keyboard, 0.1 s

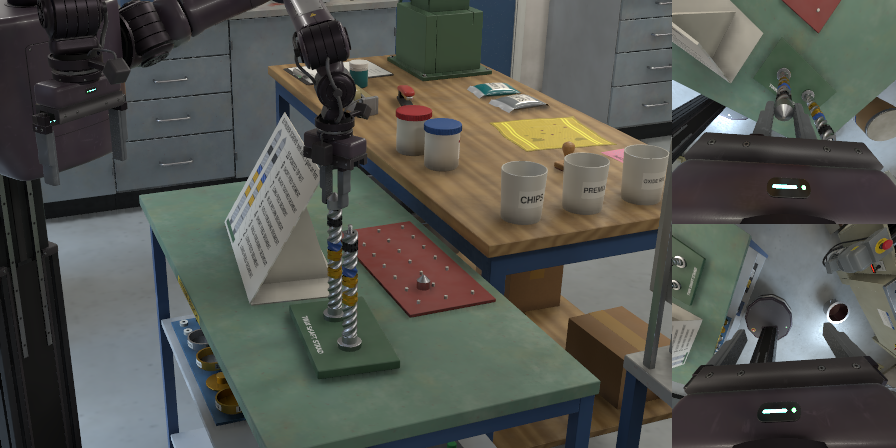R -342 456 1253, 0 100 0, -58 0 -82, 110. L -2 660 1628, 0 100 0, 76 0 -66, 27. Base. Camera 924, 0 40 92, 100 0 0

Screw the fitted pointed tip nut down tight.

L> w1 e5 x27
